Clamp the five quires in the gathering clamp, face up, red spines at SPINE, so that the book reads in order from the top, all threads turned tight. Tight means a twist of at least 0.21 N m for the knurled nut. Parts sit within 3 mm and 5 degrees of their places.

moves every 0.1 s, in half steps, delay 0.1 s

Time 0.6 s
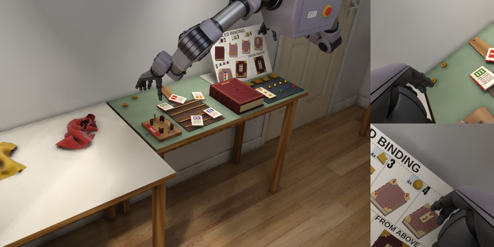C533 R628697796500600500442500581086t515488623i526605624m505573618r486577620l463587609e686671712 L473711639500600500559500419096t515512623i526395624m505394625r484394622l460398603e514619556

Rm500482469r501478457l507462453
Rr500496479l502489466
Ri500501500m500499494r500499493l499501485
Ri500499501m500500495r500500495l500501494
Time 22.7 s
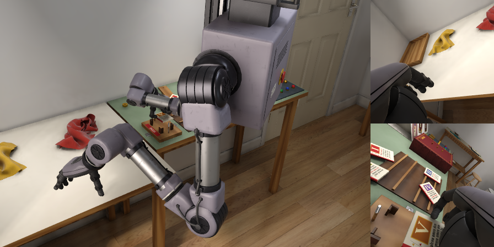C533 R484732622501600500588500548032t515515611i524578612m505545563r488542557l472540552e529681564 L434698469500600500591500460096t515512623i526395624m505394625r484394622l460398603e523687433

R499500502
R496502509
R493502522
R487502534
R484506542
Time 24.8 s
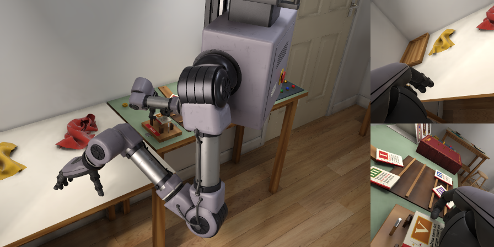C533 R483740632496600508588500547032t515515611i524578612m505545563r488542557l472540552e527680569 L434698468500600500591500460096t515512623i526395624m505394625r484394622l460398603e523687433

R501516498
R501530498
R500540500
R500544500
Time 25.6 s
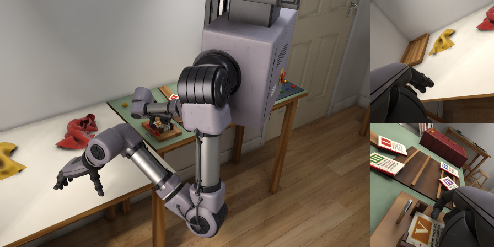C533 R483751632496600508588500547032t515514611i524578611m505545563r488542557l472540552e524678570 L434698468500600500591500460096t515512623i526395624m505394625r484394622l460398603e523687433

hold
Rt503513497i499487497r500501499l500500499
R500502500t501505499i500496499r500500499l500500499
R500500500t500500501i500500501r500499500l500500501
R500498500t500499501i500501501r500499501l500500501
R500496500t500498502i500502502
R500492500t500498503i500502503
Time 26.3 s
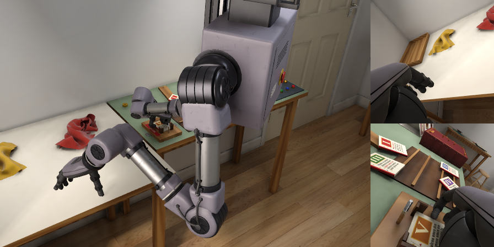C533 R483751632496600508588500547034t515513612i524579613m505545563r488542557l472540552e524678570 L434698468500600500591500460096t515512623i526395624m505394625r484394622l460398603e523687433

R503480499t500496505i500504505m500499504r500499503l500499502
R504468498500496500500t500495507i500505507m500499507r500499505l500499504
R509456494501486498500m500499507r500498506l500498505
R513450487499474497500t501497503i500502503m500500506r500499505l500499504
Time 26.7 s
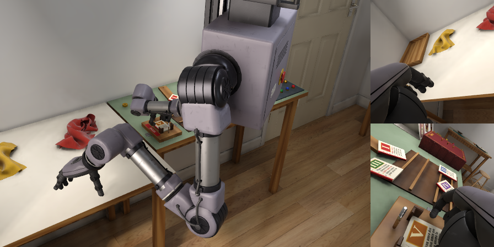C533 R483746632496600508587500549041t514509618i524585619m505543568r489541561l473539555e526679569 L434698469500600500591500460096t515512623i526395624m505394625r484394622l460398603e523687433

R522460478501458496500m500500504r500500504l500499503
R527474470501444496500m500500503l500500502
R529486467499438494500l500500502
R531488468500436493500r500500501
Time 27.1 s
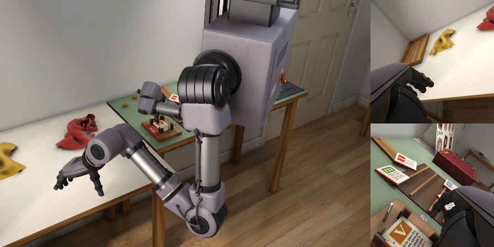C533 R489738626497600506562498578043t515507620i524586621m505543574r489541565l473538559e543687558 L434698468500600500591500460096t515512623i526395624m505394625r484394622l460398603e523687433

R531490468499436494500
R531492468499438497500
R531492468499436497500
R531492468499436494500
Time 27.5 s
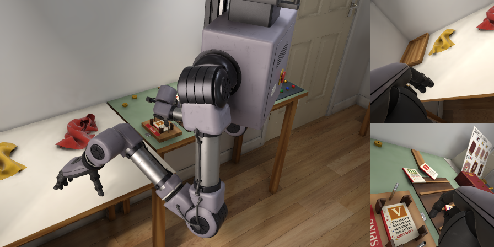C533 R494736620498600504526496597043t515507620i524586621m505543574r489540566l473538560e556689551 L434698468500600500591500459096t515512623i526395624m505394625r484394622l460398603e523687433

R530492470498436496500
R530490470499436497500
R531490468498438499500
R529492467497438498500
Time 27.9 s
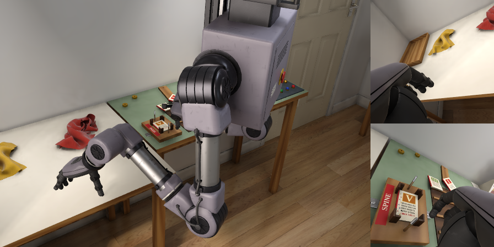C533 R502734612499600503474497596043t515507620i524586621m505543574r489540566l473538560e578687543 L434698468500600500591500459096t515512623i526395624m505394625r484394622l460398603e523687433

R530492470497438498500
R528492473498444499500
R523494480498458499500
R516498487498470499500
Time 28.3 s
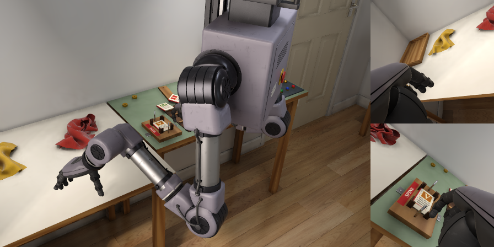C533 R507732607500600501441499580043t515507620i524586621m505543574r489540566l473538560e589684544 L434698468500600500591500459096t515512623i526395624m505394625r484394622l460398603e523687433

R506500494
R502500497498496499500
hold
hold
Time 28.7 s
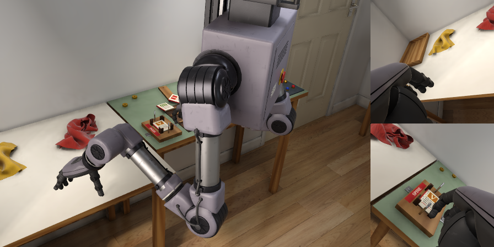C533 R508732606501600501433500574043t515507620i524586621m505543574r489540566l473538560e595682546 L434698468500600500591500460096t515512623i526395624m505394625r484394622l460398603e523687433

hold
B498496503
B494491509
B489484516
R503500502 B484478522
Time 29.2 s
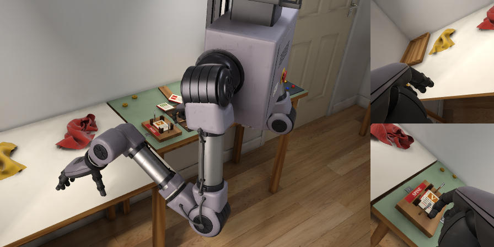C533 R509732607501600500432500573043t515507620i524586621m505543574r489540566l473538560e596682547 L437698468500600500592500461096t515512623i526395624m505394625r484394622l460398603e526687434

B479471529
B475464535
B472459541
B470455544
